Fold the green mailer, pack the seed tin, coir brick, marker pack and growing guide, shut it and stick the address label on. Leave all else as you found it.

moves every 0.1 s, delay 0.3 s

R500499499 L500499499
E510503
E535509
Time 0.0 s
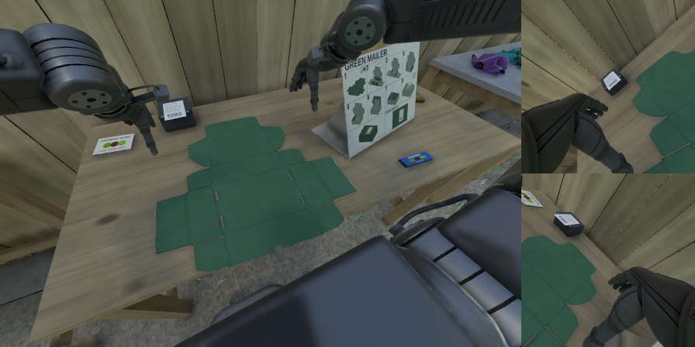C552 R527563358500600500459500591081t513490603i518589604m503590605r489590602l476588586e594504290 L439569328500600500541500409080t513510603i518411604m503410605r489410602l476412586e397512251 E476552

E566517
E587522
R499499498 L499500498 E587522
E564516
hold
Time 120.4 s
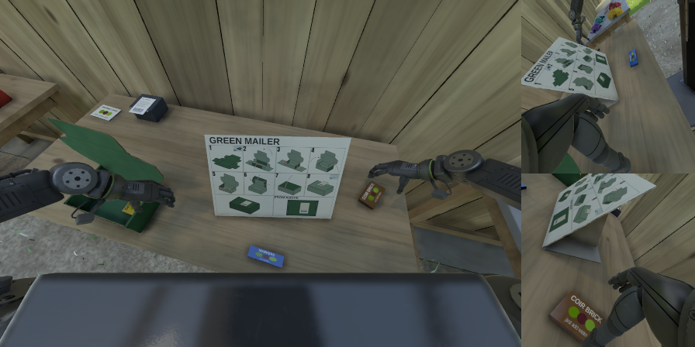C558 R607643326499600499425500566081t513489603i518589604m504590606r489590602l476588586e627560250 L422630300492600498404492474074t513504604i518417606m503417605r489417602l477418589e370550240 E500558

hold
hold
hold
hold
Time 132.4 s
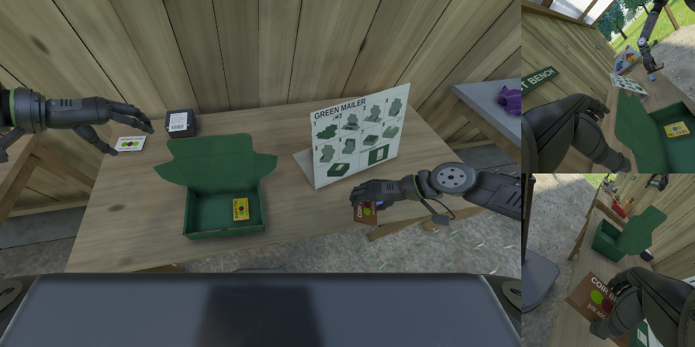C558 R578629300500600500404500526054t513508604i518574605m503574605r489574602l477571592e633551240 L433572313525596515417529452074t513504604i518417606m503417605r489417602l477418589e375537229 E500558

B492556475
B493552476
B493548478
B493543480
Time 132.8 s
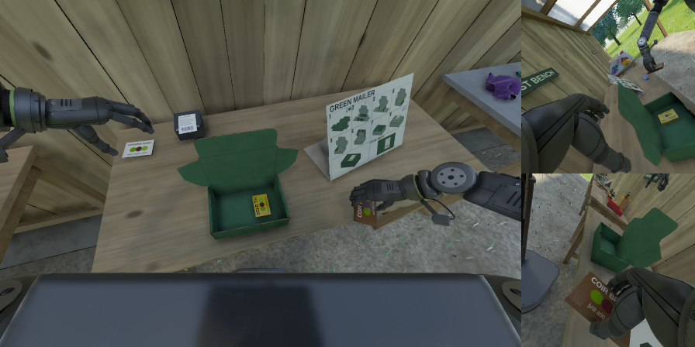C558 R578629300500600500404500527054t513508604i518574605m503574605r489574602l477571592e632551240 L433572313525596515417529452074t513504604i518417606m503417605r489417602l477418589e375537229 E500558

B494538483
B495532486
B496527488
B497522490
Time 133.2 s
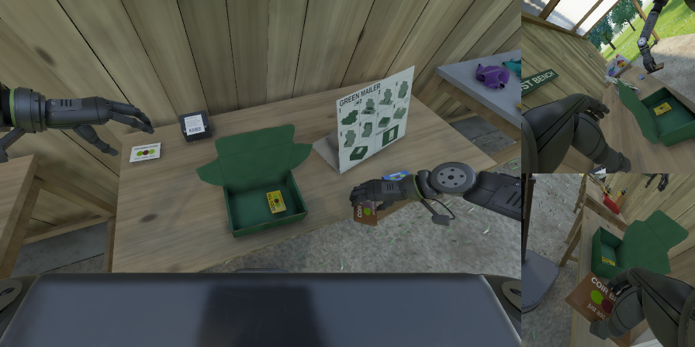C558 R578629300500600500404500526054t513508604i518574605m503574605r489574602l477571592e632551239 L433572313525596515417529452074t513504604i518417606m503417605r489417602l477418589e374537229 E500558

B497516493
B498510496
hold
hold
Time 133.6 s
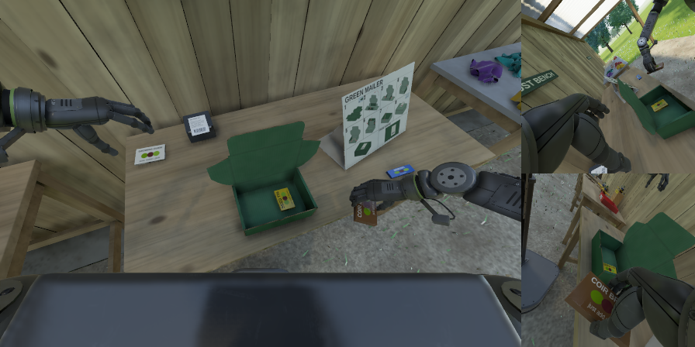C558 R578629300500600500404500526054t513508604i518574605m503574605r489574602l477571592e631551239 L433572313525596515417529452074t513504604i518417606m503417605r489417602l477418589e373537230 E500558

hold
hold
hold
hold
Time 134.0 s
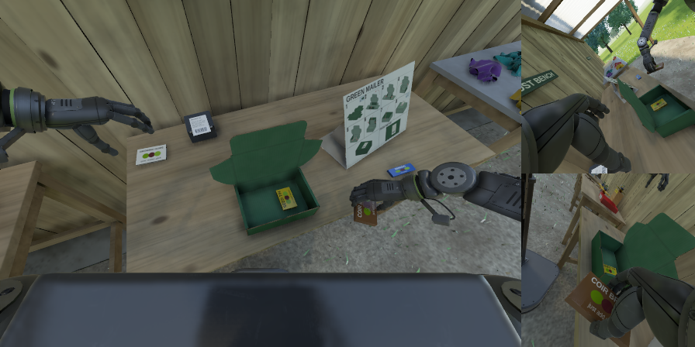C558 R578629300500600500404500527054t513508604i518574605m503574605r489574602l477571592e630551238 L433572313525596515417529452074t513504604i518417606m503417605r489417602l477418589e372537230 E500558

R475499503500495500500
R452499507500489500500
R431500511500485500500
R425499512500484500500
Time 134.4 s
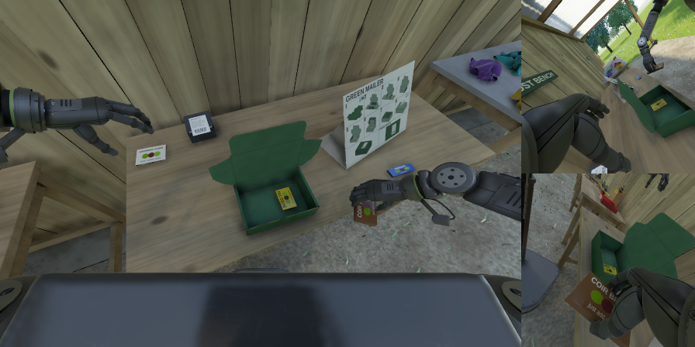C558 R578629300500600500404500526054t513508604i518574605m503574605r489574602l477571592e629550238 L433572313525596515417529452074t513504604i518417606m503417605r489417602l477418589e371537230 E500558

R423499512500484500500
R422498512501483500500
R422498511501483501500e466537564
R423498511501483501500
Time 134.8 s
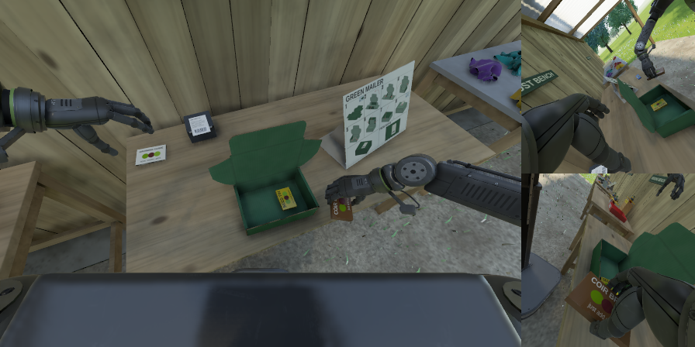C558 R560629303500600499401500513054t513508604i518574605m503574605r489574602l477571592e627560250 L433572313525596515417529452074t513504604i518417606m503417605r489417602l477418589e371537230 E500558

R423499512500483501500t499513499i499492500r501498500
R423499512500483500500
R423501511501483500500
R428507510501484500500
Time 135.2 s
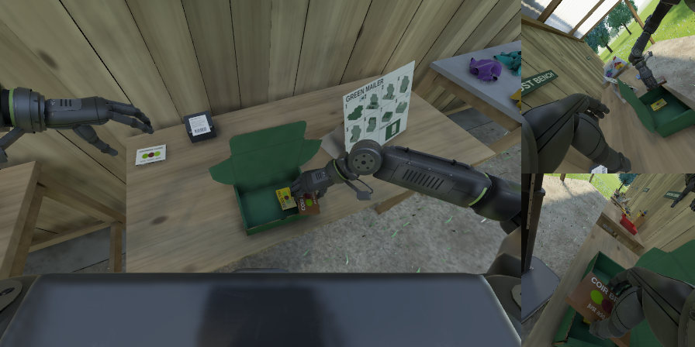C558 R535629307500600499400500494054t513508604i518574605m503574605r489574602l477571592e618573270 L433572313525596515417529452074t513504604i518417606m503417605r489417602l477418589e371537230 E500558

R445527507501488501500
R465548504e462525513
R485566501
R496572500
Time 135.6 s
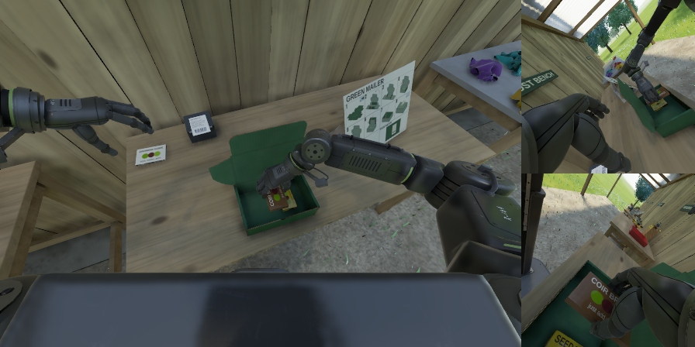C558 R511630311501600499403501475054t512508604i518574605m503574605r489574602l477571592e599581288 L433572313525596515417529452074t513504604i518417606m503417605r489417602l477418589e372537229 E500558

R501565499t501513499
R503552498501500500500
R503532498
hold
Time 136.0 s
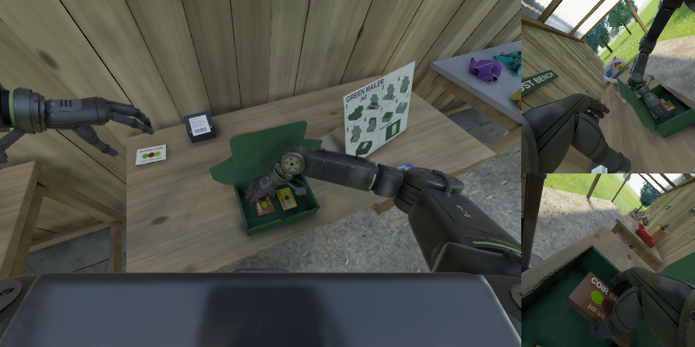C558 R501650313500600499405500469054t512508604i518574605m503575605r489574602l477571592e588590291 L433572312525596515417529452074t513504604i518417606m503417605r489417602l477418589e372537229 E500558

hold
hold
hold
hold
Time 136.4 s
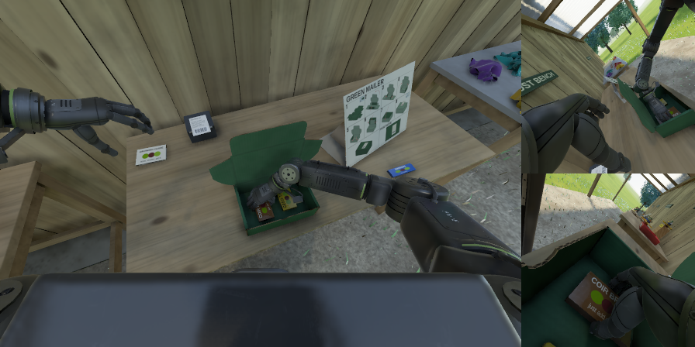C558 R502661313500600500405500469054t512508604i518574605m503574605r489574602l477571592e585596289 L433572313525596515417529452074t513504604i518417606m503417605r489417602l477418589e372537229 E500558

R501499499t501506500i500496500m500499500r500499500
R501494499t499500500i500500501m500499500r500500501
R501471500t500499500i500501500m500501500r500501500l500501500
R501445500t500499500i500502500m500502500r500502500l500502500
R503424500t500498500i500502500m500503500r500503500l500503500e517467513
R509420500500501500500t500497500i500503500m500503500r500503500e521464511
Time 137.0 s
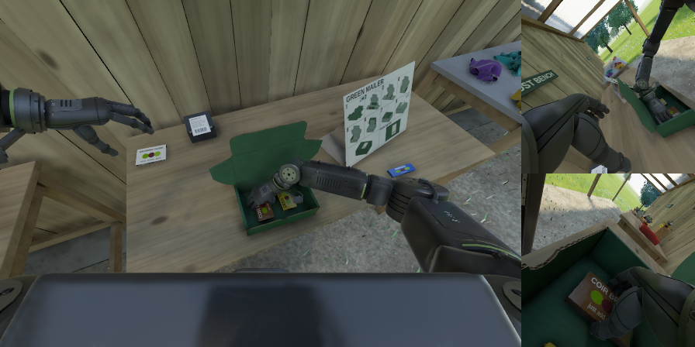C558 R502660313500600500405500469056t512506604i518575606m503575605r489575603l477571592e585596288 L433572313525596515417529452074t513504604i518417606m503417605r489417602l477418589e372537229 E500558

R529435504501508500500t500490500i500508500m500508500r500508500l500509497e535466497
R552454509502515501500i500506500m500506500r500506500e549470479
R571475513503522501500m500503500l500507497
R582488515504525501500
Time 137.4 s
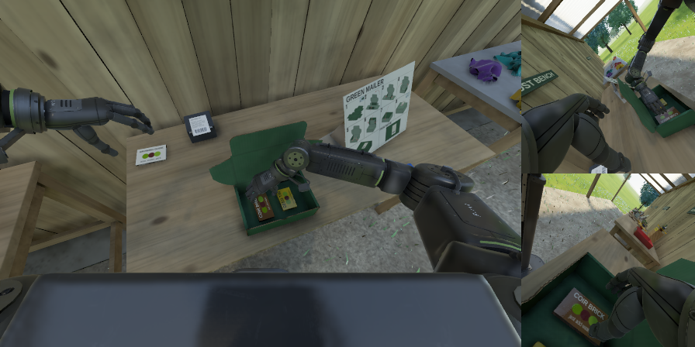C558 R503638313500600501405500470062t512504605i518578606m503578605r489578603l477575592e590587292 L433572313525596515417529452074t513504604i518417606m503417605r489417602l477418589e372537229 E500558

R585496515504526500500
R585499516504525500500
R585500517504525499500
R584500518504525499500
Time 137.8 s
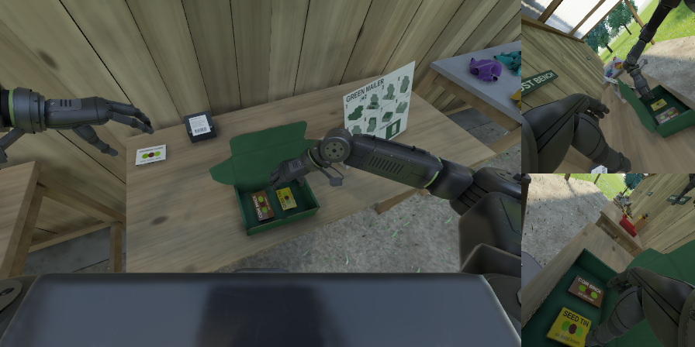C558 R521629317499600504401500489075t512496604i518583606m503583605r489583603l477582589e607578282 L433572313525596515417529452074t513504604i518417606m503417605r489417602l477418589e372537229 E500558

R584500520504526498500
R583500521504526498500
R583499523504526498500
R583500523504525497500
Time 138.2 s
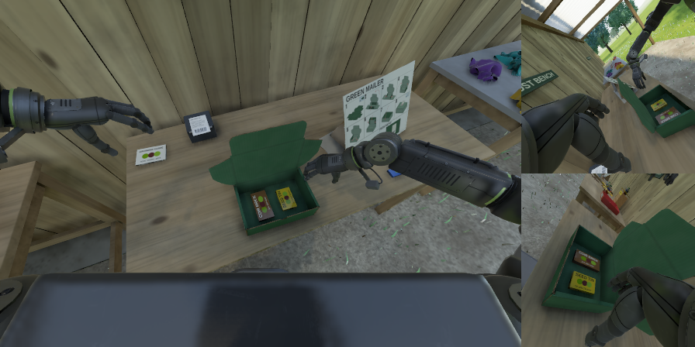C558 R551629324501600508402499521075t512495604i518583606m503582605r489583603l477582589e621570265 L433572313525596515417529452074t513504604i518417606m503417605r489417602l477418589e372537230 E500558

R582499524504525497500
R582500525504525497500
R581499525504526497500
R581499525504526496500
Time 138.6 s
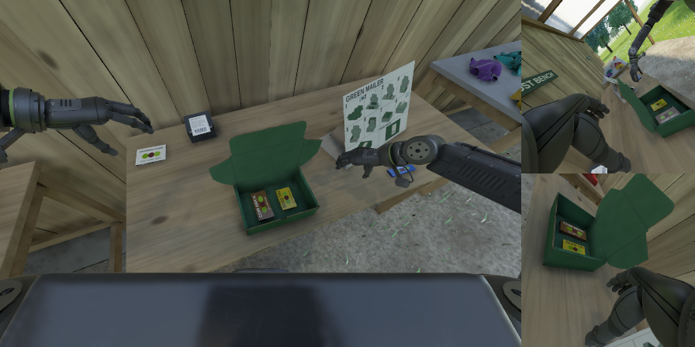C558 R575629331505599511411500545075t512495604i518583606m503582605r489583603l477582589e626563254 L433572313525596515417529452074t513504604i518417606m503417605r489417602l477418589e371537230 E500558

R581500525504526496500
R581500525503526496500e498501508
R581500526503525496500
R580501526502525495500
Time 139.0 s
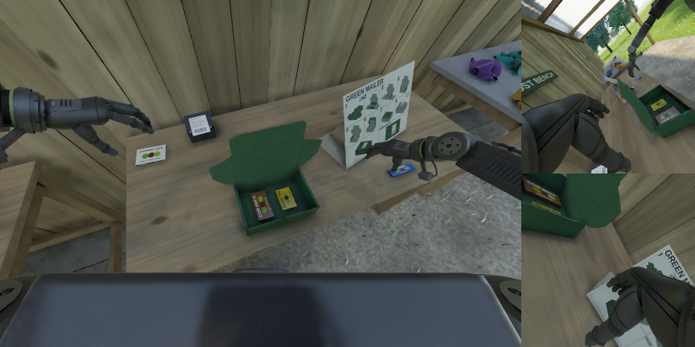C558 R604629340513598513429500571075t512495604i518583606m503582605r489583603l477582589e627561251 L433572313525596515417529452074t513504604i518417606m503417605r489417602l477418589e371537230 E500558

R575512524502524495500
R566526522502522496500
R545548515502515497500
R524562508
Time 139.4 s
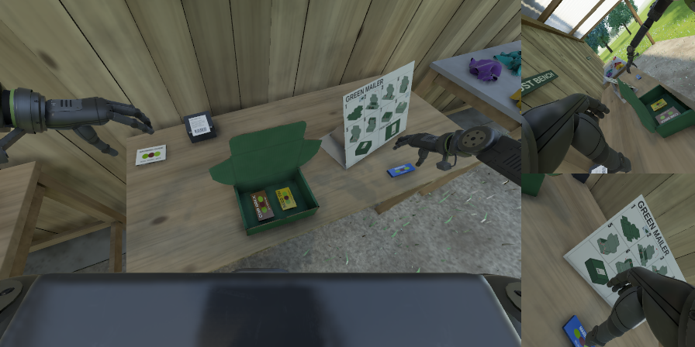C558 R631629348520597511452500588075t512495604i518583606m503582605r489583603l477582589e626562254 L433572313525596515417529452074t513504604i518417606m503417605r489417602l477418589e371537230 E500558

R507554502500503498500
hold
R498513499
hold
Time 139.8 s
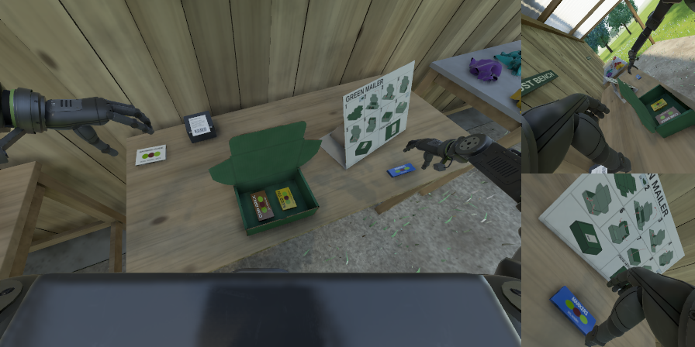C558 R646644353523597509467500594075t512495604i518583606m503582605r489583603l477582589e621571264 L433572313525596515417529452074t513504604i518417606m503417605r489417602l477418589e371537229 E500558

hold
hold
R500515500502500500500t500506500i500495500m500495500r500496500l499495502
R501529501503500501500t500511500i500490500m500489500r500490500l500489503
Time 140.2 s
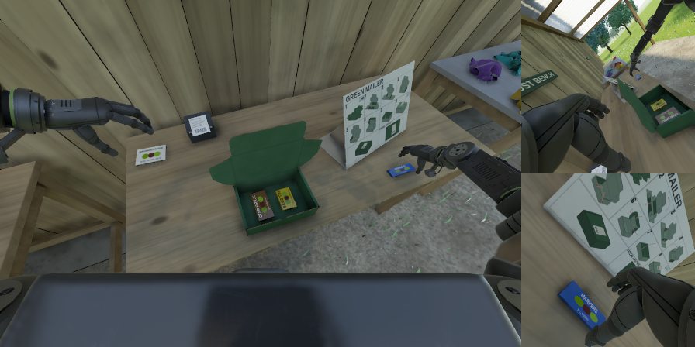C558 R646649353525597508467500595075t512495604i518583606m503582605r489583603l477582589e618576266 L433572313525596515417529452074t513504604i518417606m503417605r489417602l477418589e371537229 E500558

R500537500t500512500i500490500m500488500r500489500l500488502
R500534499t500511500i500490500m500488500r500489499l500488500
R499522498t500511500i500490500m500488500r500489500
R499512498t500511500i500490500m500488500r500488500l499492499
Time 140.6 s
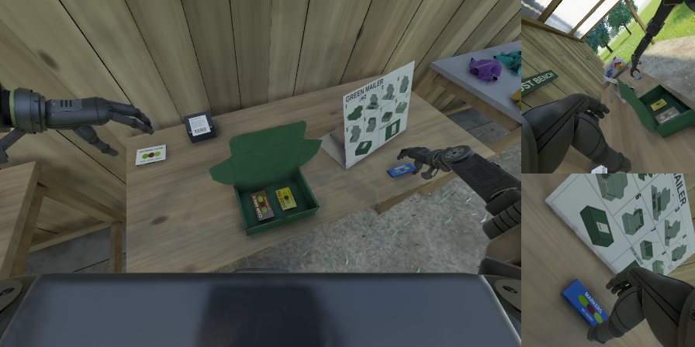C558 R646655354524597510467498594060t512503605i518576606m503575605r489577603l478573592e616579268 L433572313525596515417529452074t513504604i518417606m503417605r489417602l477418589e371537230 E500558

Rt500510500i500489500m500488500r500488500l499496500
Rt500510500i500487500m500494500r500489500l500495500
Rt501501499i500498499m500499499r500496500l500498500
Rt501506498i500500499m500498498
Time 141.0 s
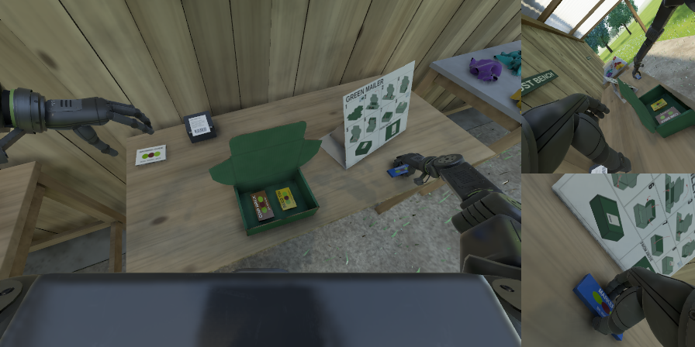C558 R646662353524597511467497595036t512515605i518566606m503561606r489563602l477561592e610586273 L433572313525596515417529452074t513504604i518417606m503417605r489417602l477418589e371537229 E500558

Rt501510497i500499498m500496497
Rt501511498m500496499
Rt501511498i500495499m500493499r500498500l500498500
hold
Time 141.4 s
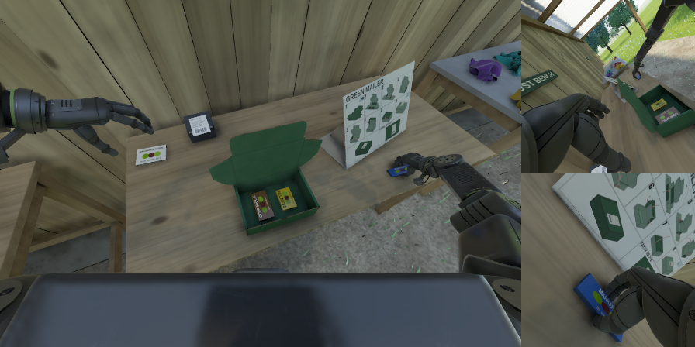C558 R647662354524597511467497595033t512516604i517561605m503560606r489556602l477559592e609586273 L433572313525596515417529452074t513504604i518417606m503417605r489417602l477418589e372537230 E500558

Rt500510498
Rt500511498
hold
hold
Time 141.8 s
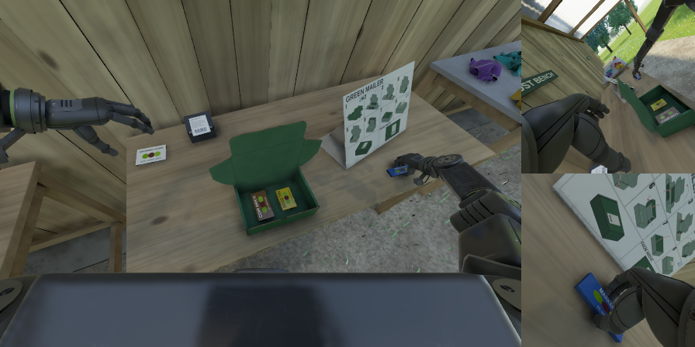C558 R647662354524597511467497595031t513518604i517561605m503560606r489556603l477557592e609586273 L433572313525596515417529452074t513504604i518417606m503417605r489417602l477418589e372537230 E500558

R500484499
R500466500e525473480
R500442499t499509499i500497500m501494498
R497428497t499508499
R486425492500496501500t499509499
R472430488500491500500t499511498
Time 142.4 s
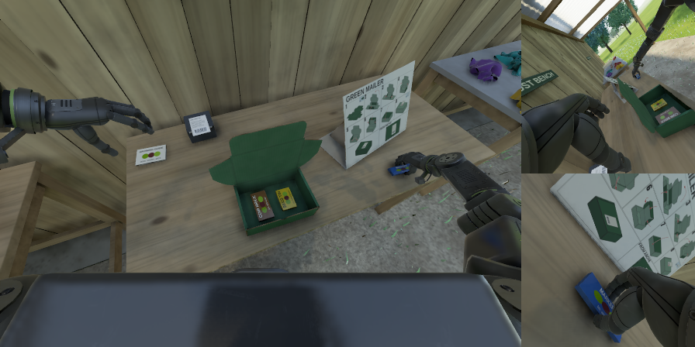C558 R646658354524596511467498594031t513517604i517561605m503560606r489556603l477557592e612583270 L433572313525596515417529452074t513504604i518417606m503417605r489417602l477418589e371537229 E500558

R452451482500483500500t499512497i500496499
R436472478500476500500r500498499
R424489474499471501500
R419496473499469501500i500497500
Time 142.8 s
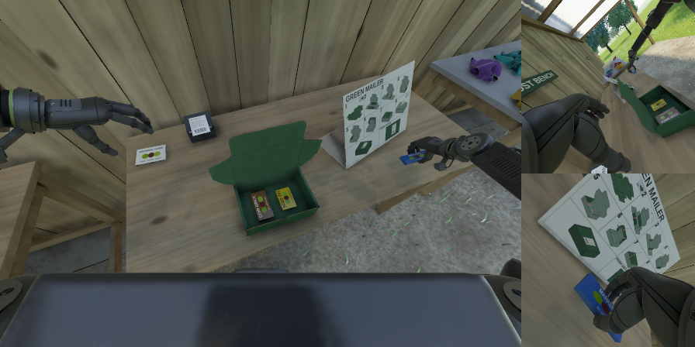C558 R643636353524596512464498593031t512517605i517561605m504560606r489555603l477557592e623568260 L433572313525596515417529452074t513504604i518417606m503417605r489417602l477418589e371537230 E500558

R418499472499469501500
R418499472500469501500
R417500472500469501500
R417499472500469501500
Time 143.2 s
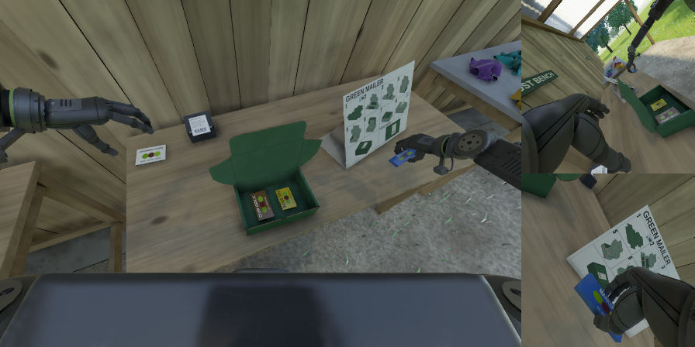C558 R625629347521596517443498582031t512517604i517561605m504560606r489555602l477557592e627561252 L433572313525596515417529452074t513504604i518417606m503417605r489417602l477418589e371537230 E500558

R417499472499469501500
R418499473499469501500e496509513
R418499474500469501500e494511519
R417499475500469501500
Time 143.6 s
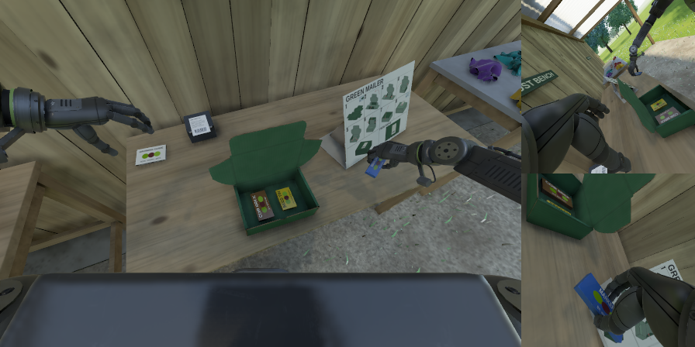C558 R596629338514596523417498555031t512517604i517561605m504560606r489556602l477557592e627560250 L433572313525596515417529452074t513504604i518417606m503417605r489417602l477418589e371537230 E500558

R417499476500469501500
R416499478500468501500
R416499481500469501500
R417501484500469500500i500494499m500493498l500499500
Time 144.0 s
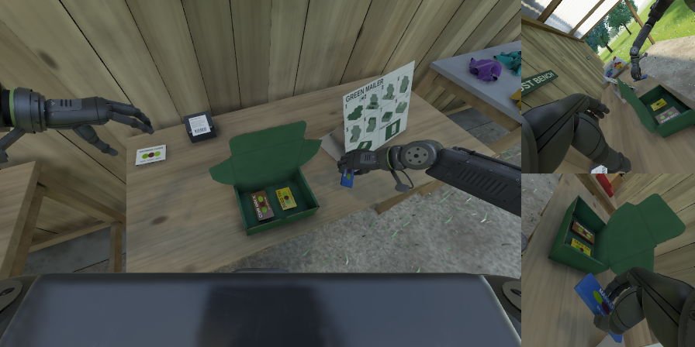C558 R569629329505596526403498525031t512517604i517561605m504560606r489556602l477557592e626563254 L433572313525596515417529452074t513504604i518417606m503417605r489417602l477418589e371537230 E500558

R424513487500472500500
R435529490500476500500t501509499l500498500
R456551493500484501500t502511498e467533527
R477565495
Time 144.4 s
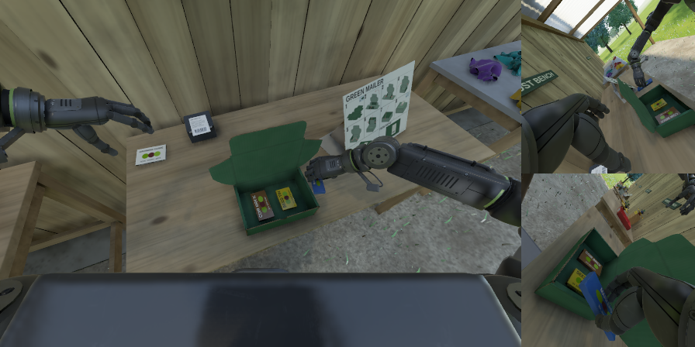C558 R542629323495597526400498490029t511519604i518562606m504558605r489554602l477557592e619572267 L433572313525596515417529452074t513504604i518417606m503417605r489417602l477418589e371537230 E500558

R493565497
R500556497
R502536498
hold
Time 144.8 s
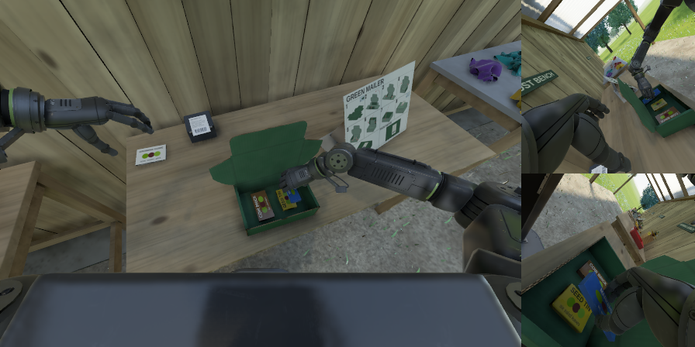C558 R525642321490597524405498469029t512518604i518561606m503558605r489554602l477555592e609583277 L433572313525596515417529452074t513504604i518417606m503417605r489417602l477418589e372537229 E500558

Rt501509499m500495499
R501502499500500499500t501510499
Rt501512498i500493499m500496500
Rt501513497
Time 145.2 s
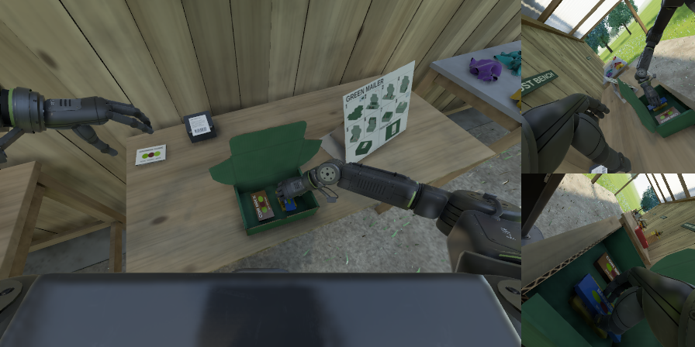C558 R524657321489596524405497468029t512518604i518561606m503558605r489554602l477555592e605589277 L433572313525596515417529452074t513504604i518417606m503417605r489417602l477418589e372537229 E500558

Ri500494499
R502503500t501507499i500497499m500498500 L494507508499495501500t500505499i500495499m500494500r500494500l499495497
R502502500t500500501i500500499m500499500 L481521523498486503500t500507499i500494499m500493500r500493500l499494497
R502488500t500499500i500501500m500501500r500501500l500501500 L468535537497477504500t500506499
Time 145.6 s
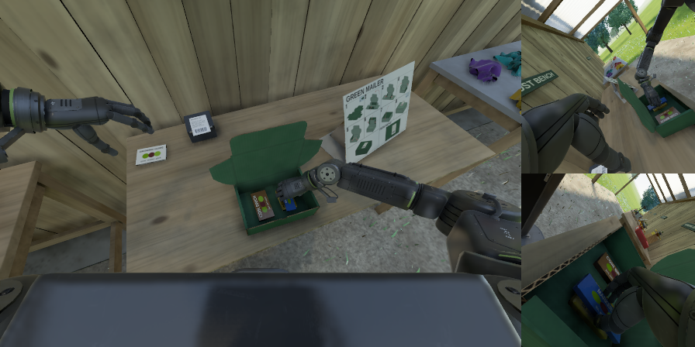C558 R524656321489596524405497468029t512517605i518560606m503557604r489554602l477555592e605589277 L433572313525596515417529452074t513504604i518417606m503417605r489417602l477418589e372537230 E500558

R502463500t500499500i500502501m500502501r500502500l500502500 L460543546496472505500
R502437500t500499499i500503500m500503500r500503500l500503500 L457545548496469505500
R504422497500501500500t500496500i500504500m500506501r500507500l500507500 L457545548495469505500
R518430491498505499500t500492500i500509500m500511501r500512501l499516500 L456545548495469505500
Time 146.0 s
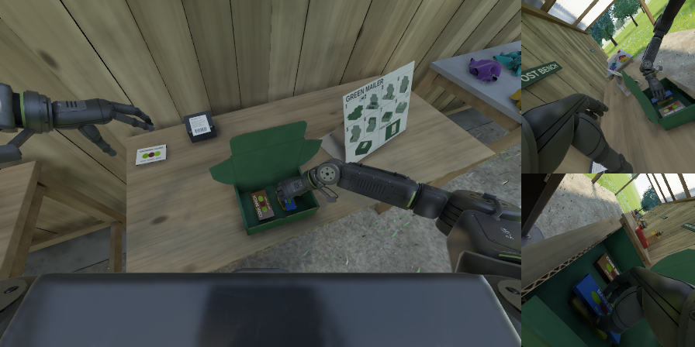C558 R524656321489596524405497468032t512515605i518561605m503557604r489554602l477555592e605589277 L428577319521596515423526443080t513510603i518412605m503411606r489411602l477414587e371538232 E500558

R541452483495513497500i500507500m501510501r500513501l500515500e533463474 L456546549495469505500
R561476476491521495500m501507500r500510500e539461458 L456547550495468504500
R574491472489525494500 L457547550495468504500
R578497470488526494500 L457546550494468503500
